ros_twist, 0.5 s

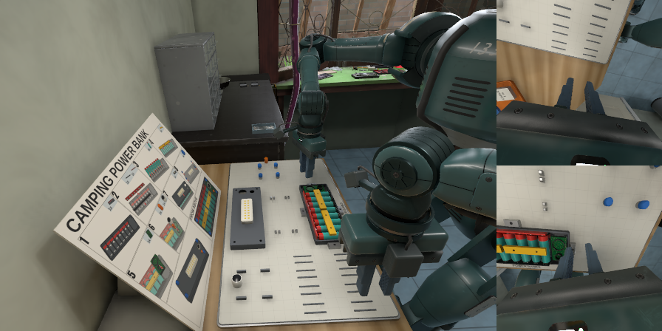R 361 -140 56, 0 0 -100, 28 -96 0, 24. L 359 298 137, 0 0 -100, -100 2 0, 23. Base. Camera 530 539 499, 0 -86 -52, -100 3 -5

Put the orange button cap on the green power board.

right_twist: {linear: {x: 0.164, y: -0.212, z: -0.001}, angular: {x: 0.00, y: 0.00, z: 1.48}}
right_gripper: {position: 0.024}
left_twist: {linear: {x: 0.000, y: 0.000, z: 0.000}, angular: {x: 0.00, y: 0.00, z: 0.00}}
left_gripper: {position: 0.023}
cmd_vel: {linear: {x: 0.000, y: 0.000}, angular: {z: 0.000}}
